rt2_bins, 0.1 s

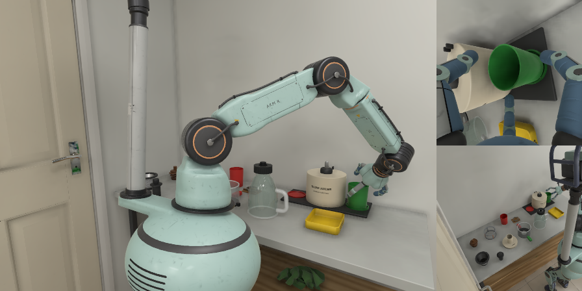R 573 -302 103, 63 43 -64, -52 -37 -77, 99, tips 0 -58 147, 50 29 147, -50 29 147. Base. Camera -564 -421 449, 81 56 -17, 57 -82 -2

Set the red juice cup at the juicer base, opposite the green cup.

0 120 124 138 128 128 128 76 128 128 128 128 128 128 128 128 128 128 128 128
